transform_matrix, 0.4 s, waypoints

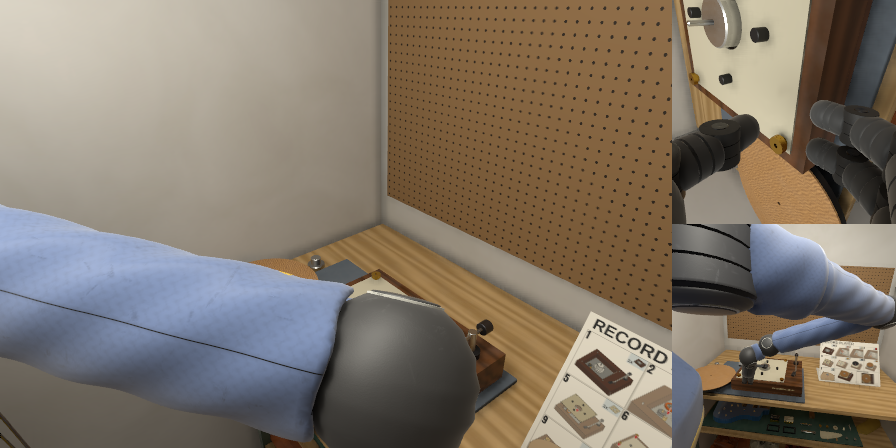R 610 -273 166, 72 1 -69, -68 17 -71, 35, tips 0 -30 177, 15 28 178, -15 28 178. Base. Camera 121 -863 796, 67 58 -47, 63 -77 -5
matrix: -0.112 -0.681 0.723 0.610 -0.985 0.173 0.010 -0.273 -0.132 -0.711 -0.690 0.166; gripper: 0.035; thumb: 0.000 -0.030 0.177; index: 0.015 0.028 0.178; middle: -0.015 0.028 0.178
base: 0.000 0.000 0.000

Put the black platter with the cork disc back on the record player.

matrix: 0.217 -0.389 0.895 0.589 -0.976 -0.083 0.201 -0.161 -0.004 -0.918 -0.397 0.162; gripper: 0.036; thumb: 0.000 -0.030 0.176
